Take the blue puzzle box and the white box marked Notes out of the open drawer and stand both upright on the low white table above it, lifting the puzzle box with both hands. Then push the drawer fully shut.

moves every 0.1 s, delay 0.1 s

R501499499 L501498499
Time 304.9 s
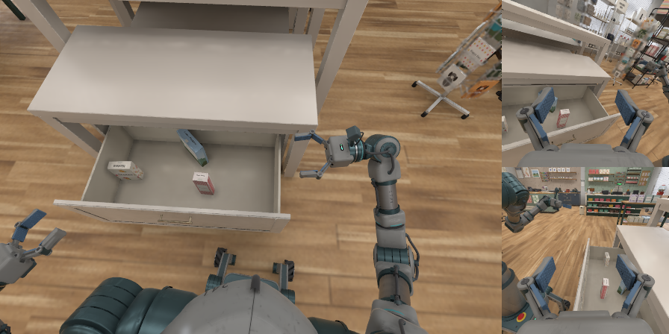C566 R535636317401510493493494600096e604671254 L386635273549507587584472454096e407669174

B501503501
B504512503
B509523505
B513535507
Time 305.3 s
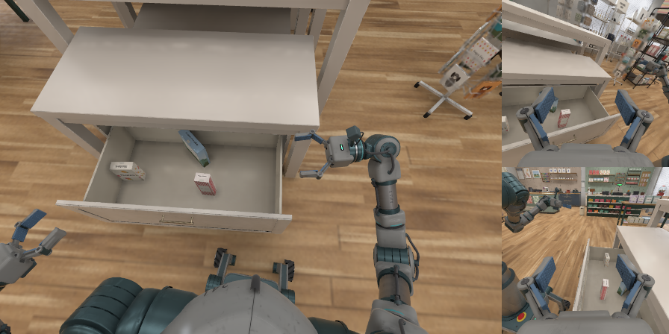C566 R534636318401509493493494600096e602671254 L385634273549507587585473454096e405669174

B516545510
B518552512
B520557513
R499498499 B522560514
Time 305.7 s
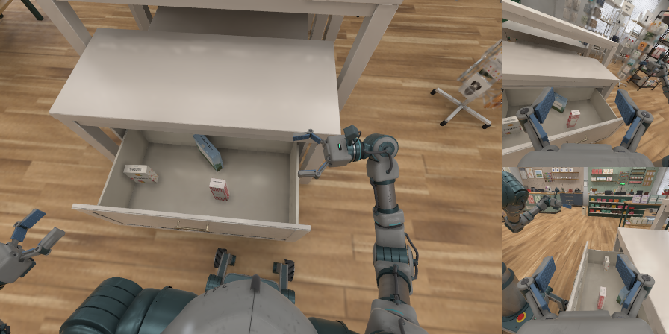C566 R533636318401510493493495600096e605671253 L384635273549507587584472454096e407669173

B522560515
B521559514
B520556513
L501498498 B518550512
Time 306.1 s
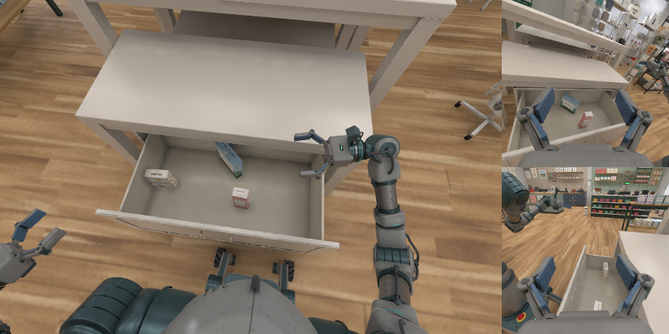C566 R535636317401510493493495600096e607671252 L386635273549507587584472454096e409669172

B515542510
B512532508
B508521505
B504510502
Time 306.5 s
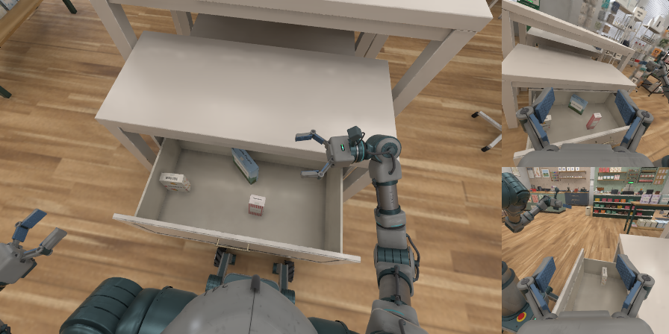C566 R536635317401510493493495600096e608671252 L388635272550507587584471454096e411669172

hold
hold
hold
hold
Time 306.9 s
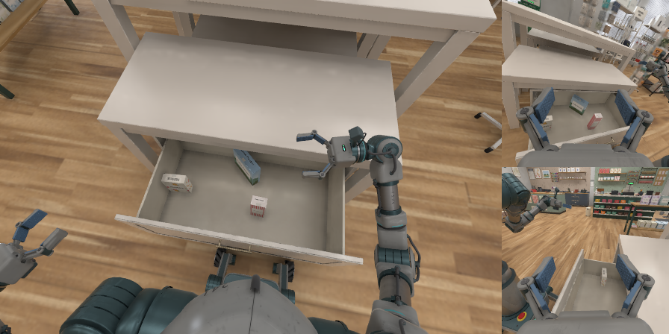C566 R536636317401510493493494600096e605671254 L387634272549507587584472454096e408669173

hold
hold
hold
hold
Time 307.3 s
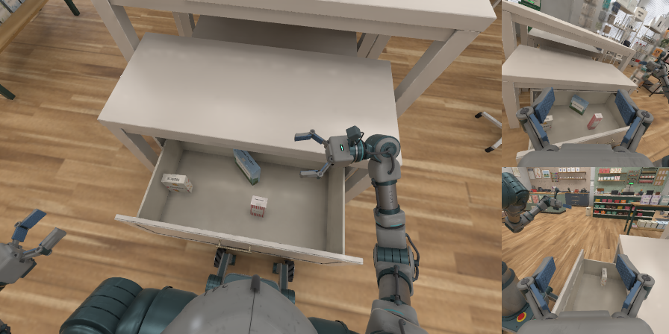C566 R535636317401510493493495600096e604671254 L386635273549507587584472454096e407669174

hold
R501500499 L501499499
R501504499e502504500 L501503499e500505502
R501511499e505510501 L501509499e501510503
R501517500499500500500e506516502 L501515500499500500500e501515503
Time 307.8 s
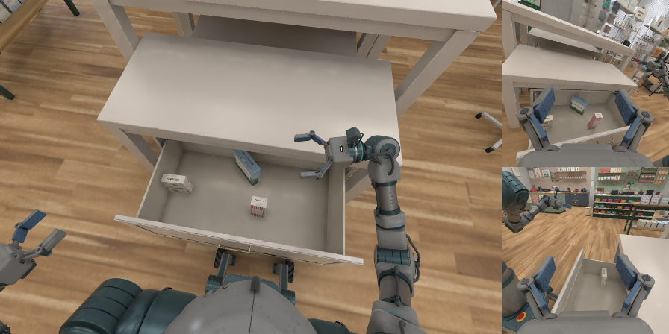C566 R535636316401510493493495600096e604671253 L386635272549507587584472454096e407668173

R501520500e505521502 L501520500e502519504
R501525500e505524501 L500524499e505521504
R501526499500500501500e504525500 L500524499e505521504
R501522499e504523501 L501521500e504519503
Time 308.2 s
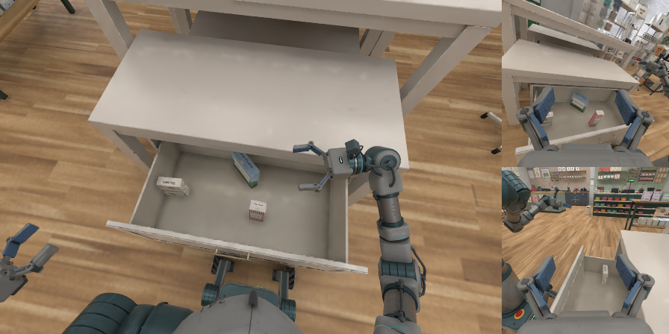C566 R533637308401510493493496600096e605669244 L384635263549508587584471454096e407666165

R500519499500500500500e504522503 L501519499e503518503
R500519499e503523504 L500519499e503518503
R501521499e503524503 L500520499499500500500e503518503
R501520499e504523502 L501520499e503518503
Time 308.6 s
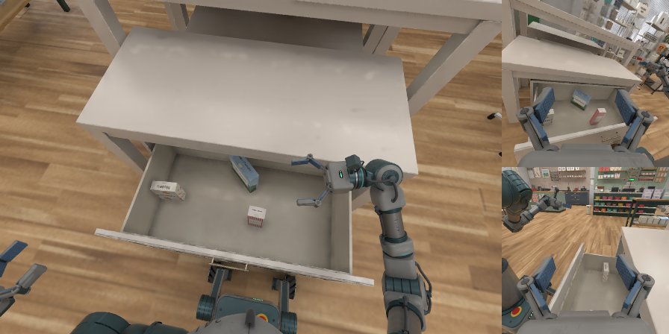C566 R531636297401510493493496600096e605668235 L382634253549508587584471455096e407663156

R501518499e504522503 L501518499e503517503
R501518499e503523503 L500517499e503517503
R500518499e503523503 L500518499e503517503
R500518499e503523504 L501518499e503517503
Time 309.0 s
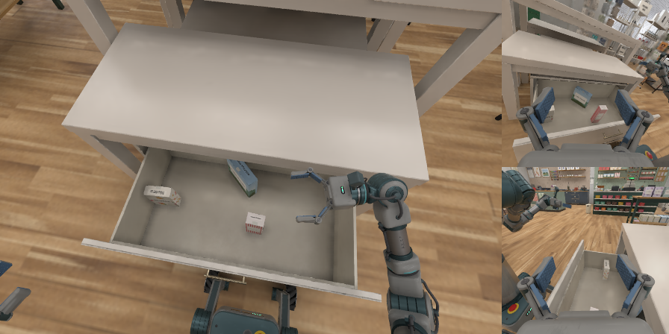C566 R529633287401510493493496600096e605667225 L381631242549508587584471455096e407660146

R501519498e503523503 L501519499e504517503
R501518498e503523503 L500519499e504517503
R500517499e503522504 L500518499501500500500e504517503
R500516499e503522504 L500517499e504517504
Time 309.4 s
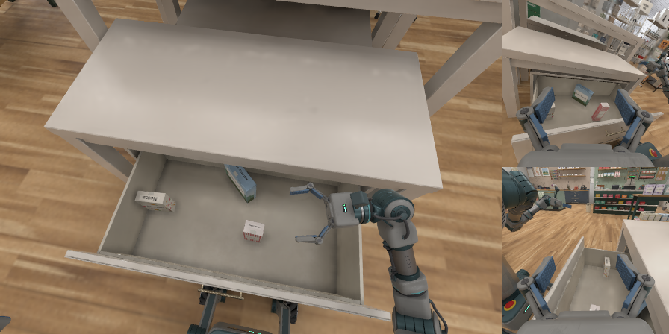C566 R528629275401510493493496600096e605664214 L379628230549509587584471455096e407654136

R500515498e504521505 L500516498501500500500e503517504
R500511498e505520507 L500512498e502515503
R501504498501500500500e504513506 L501507498501500500500e501511503
Re501504503
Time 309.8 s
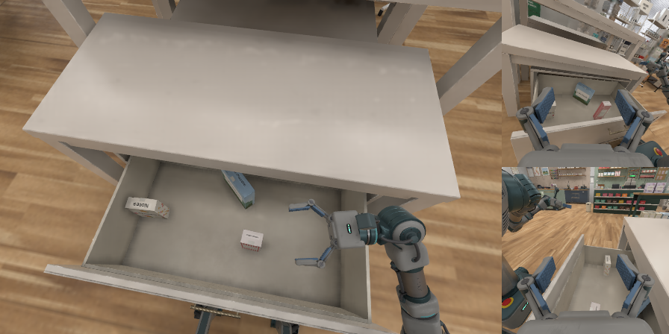C566 R525623263401510493493496600096e605660205 L377621219549508587585472455096e407648125

R500497498 L500498498
hold
hold
hold
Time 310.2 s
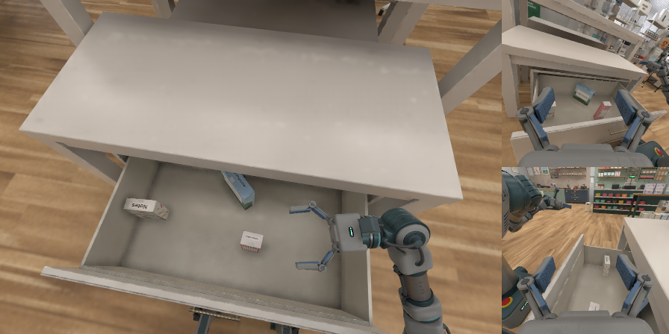C566 R526622263401510493493495600096e605660205 L377621218549507587584472454096e407649125

R495496505497501497490 L504504508499503500490
R489494512493503494500 L508509518498505501500
R484494517490505490500 L511512525496507502500
R482495518488506489500 L514513527496508503500
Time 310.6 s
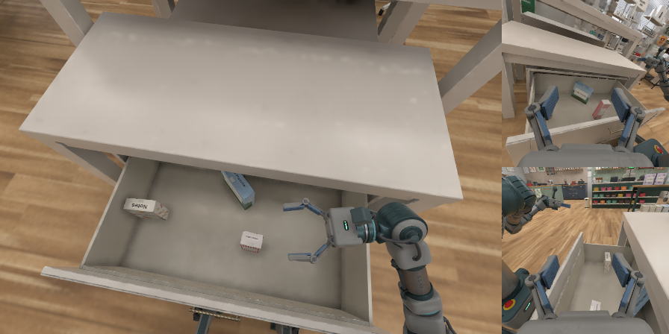C566 R522620266401516495495502600086e605658209 L379624224553509584582472451086e405650127

R481496519487507488500 L516514529496508504500
R480499518487507488500 L519515529496508504500
R479503516488508487500 L521515528495509504500
R479507514489509487500 L522514527496509504500
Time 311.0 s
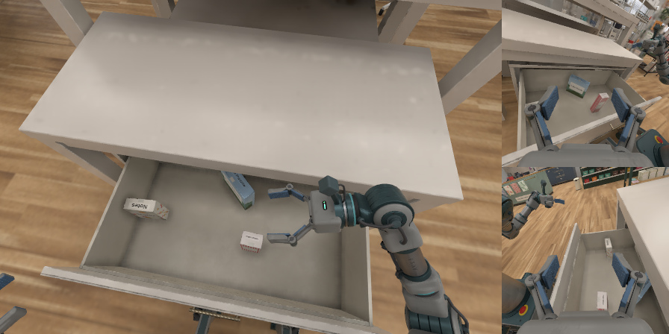C566 R513620274406533499507521598086e605649221 L386630237563517575577472442086e396650133

R480511513489510487500 L523514525497509504500
R481514512490510487500 L525514524497509505500
R483519511491511487500 L527514523497509505500
R484523510492512487500 L528513522497509505500
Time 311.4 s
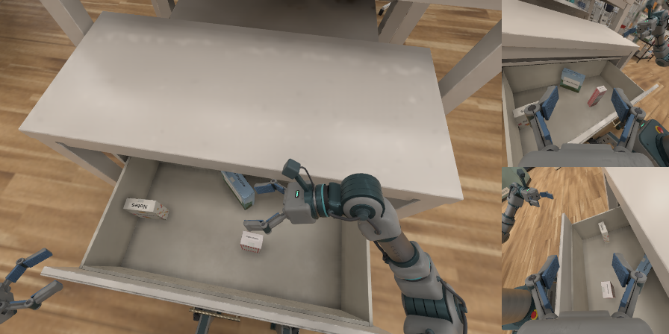C566 R505626280414551506525533591086e601641230 L396637248572525565569473433086e386649141

R487527510494512487500 L529513520498509505500
R490532510496513487500 L530513519498509505500
R495538509497514487500 L531513517499509504500
R499543509499514487500 L533512516499509504500
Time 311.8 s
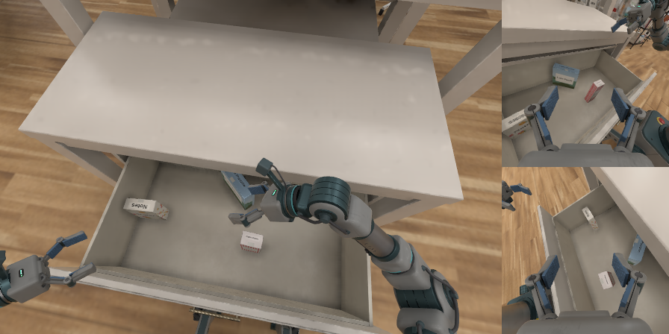C566 R499639285428568515548533581086e597638235 L409643258579532553561475425086e378648151

R503549508501514488500 L534512515499509505500
R507552507503513489500 L534512513500509505500e482492530
R511553505505512491500 L534512512500509504500
R512553505506510493500 L534511511500509504500
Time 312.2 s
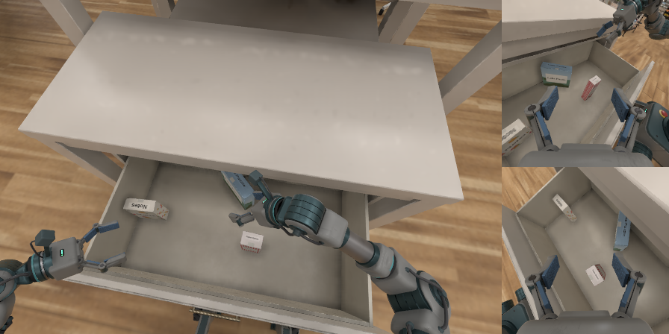C566 R501660288445578529568521570086e595642233 L423649264583537541551478417086e371646162

R512553506507508494500 L534511510501509503500
R513552508507507496500 L534512510501508503500
R512551512508506498500 L535512511501508503500
R512550516508505499500 L534511512502507503500
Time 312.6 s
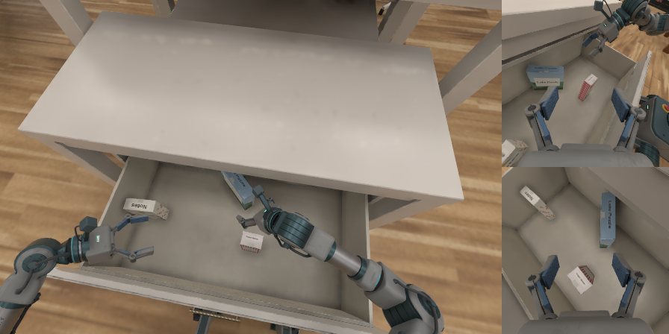C566 R506684292455578543577510563086e596652225 L438655270586541530540481411086e366643176

R512549520508504500500e494517486 L531512513502506502500
R511547521508503500500e492515489 L529513512502505502500
R508543521508502500500e488514493 L524513511501504502500
R505539520506501500500e484512497 L520511509501503502500
